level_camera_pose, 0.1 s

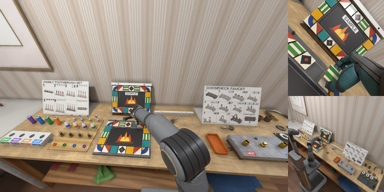R -40 542 486, 0 100 1, 6 -1 100, 39, tips 13 14 104, 18 65 105, 3 66 105. Base. Camera 615, 0 55 83, 100 0 0
R490636371500600501506499600039t500500500i500500500m500500500 B500500500

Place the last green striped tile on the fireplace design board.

R482641374500600502506498600024t501517496i500488498m500493498
